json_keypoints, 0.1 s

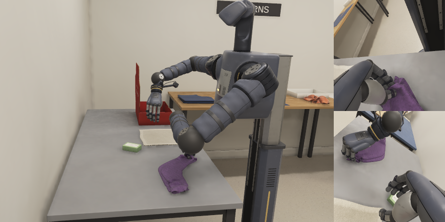R 366 -280 153, 0 0 -100, 26 97 0, 40, tips 15 19 124, 21 74 125, 4 75 126, -13 75 121, -28 76 110. L 230 -81 17, 6 4 -100, 79 61 7, 2, tips 15 -38 125, 21 -56 126, 4 -53 126, -12 -48 122, -28 -49 109. Base. Camera 581 1211 586, -17 -95 -25, -99 17 3
{"right": {"points": [366.0, -280.0, 272.9, 358.3, -309.0, 152.8, 374.0, -250.7, 152.9], "thumb": [15.3, 19.0, 124.3], "index": [21.2, 74.1, 125.3], "middle": [3.7, 74.7, 125.5], "ring": [-12.6, 74.7, 121.3], "little": [-27.9, 76.4, 109.5]}, "left": {"points": [223.2, -86.4, 136.7, 239.0, -74.4, 17.8, 221.8, -87.9, 16.2], "thumb": [15.0, -38.0, 125.4], "index": [20.9, -56.5, 126.2], "middle": [3.9, -53.3, 125.9], "ring": [-12.5, -47.6, 122.1], "little": [-28.1, -48.8, 109.4]}, "base": [0.0, 0.0, 0.000]}

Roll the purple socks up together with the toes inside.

{"right": {"points": [366.5, -280.0, 272.8, 358.7, -309.0, 152.8, 374.4, -250.6, 152.8], "thumb": [15.4, 18.9, 124.3], "index": [21.5, 74.1, 125.3], "ring": [-12.5, 74.6, 121.3], "little": [-27.7, 76.0, 109.3]}, "left": {"points": [234.0, -78.6, 143.8, 242.7, -71.8, 23.9, 226.6, -84.4, 23.8], "thumb": [15.1, -38.6, 124.9], "index": [20.9, -48.5, 125.2], "middle": [3.9, -47.3, 124.9], "ring": [-12.4, -47.5, 121.9], "little": [-28.0, -48.6, 109.3]}}
